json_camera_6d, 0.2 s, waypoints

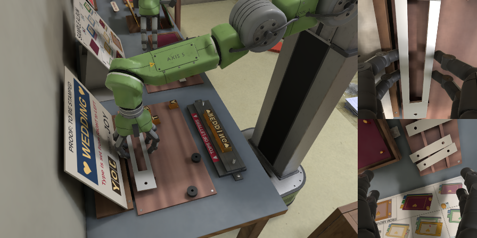R -99 -302 955, -1 69 73, -2 73 -69, 126, tips 18 -74 147, 18 74 147, -18 74 147, -18 -74 147. L -119 83 763, -1 69 72, 96 -20 21, 47, tips 18 31 147, 18 -31 147, -18 -31 147, -18 31 147. Base. Camera 633, 1 -69 -72
{"right": {"position": [-0.099, -0.302, 0.955], "rotation": [1.000, 0.022, -0.010, -0.023, 0.726, -0.688], "gripper": 0.126, "thumb": [0.018, -0.074, 0.147], "index": [0.018, 0.074, 0.147], "middle": [-0.018, 0.074, 0.147], "ring": [-0.018, -0.074, 0.147]}, "left": {"position": [-0.119, 0.083, 0.763], "rotation": [-0.288, -0.696, 0.658, 0.958, -0.199, 0.208], "gripper": 0.047, "thumb": [0.018, 0.031, 0.147], "index": [0.018, -0.031, 0.147], "middle": [-0.018, -0.031, 0.147], "ring": [-0.018, 0.031, 0.147]}, "base": [0.000, 0.000, 0.000]}

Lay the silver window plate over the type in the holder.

{"right": {"position": [-0.099, -0.302, 0.955], "rotation": [1.000, 0.022, -0.010, -0.023, 0.726, -0.687], "gripper": 0.126, "thumb": [0.018, -0.074, 0.147], "index": [0.018, 0.074, 0.147], "middle": [-0.018, 0.074, 0.147], "ring": [-0.018, -0.074, 0.147]}, "left": {"position": [-0.120, 0.083, 0.763], "rotation": [-0.288, -0.696, 0.658, 0.958, -0.199, 0.209], "gripper": 0.058, "thumb": [0.018, 0.037, 0.147], "index": [0.018, -0.037, 0.147], "middle": [-0.018, -0.037, 0.147], "ring": [-0.018, 0.037, 0.147]}, "base": [0.000, 0.000, 0.000]}
